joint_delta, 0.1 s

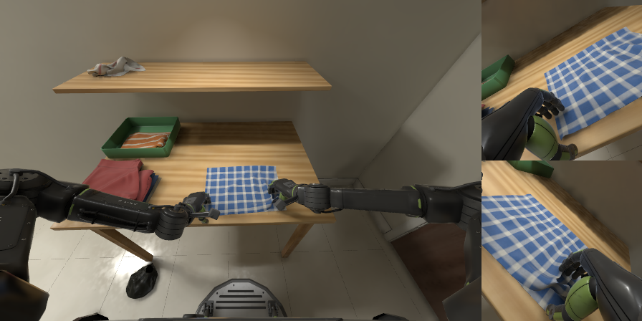R joints 75 53 -109 118 -156 44 -102, 441 -141 28, 4 11 -99, 94 34 7, 60, tips 15 9 124, 21 84 125, 4 84 125, -13 84 122, -28 87 109. L joints 79 46 -122 130 10 -69 118, 393 129 27, 9 -18 -98, -99 -7 -8, 61, tips 15 -9 124, 21 -84 125, 4 -84 125, -13 -84 122, -28 -86 109. Torso joints 392. Base. Head 0 46. Camera 103 0 602, 70 0 -72, 0 -100 0

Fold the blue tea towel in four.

R496504500505494502502501t500500500i500500500m500501500r500501500l500500500 L498501500504497496501499t500499500i500500500m500500500r500499500l500499500 B500500500
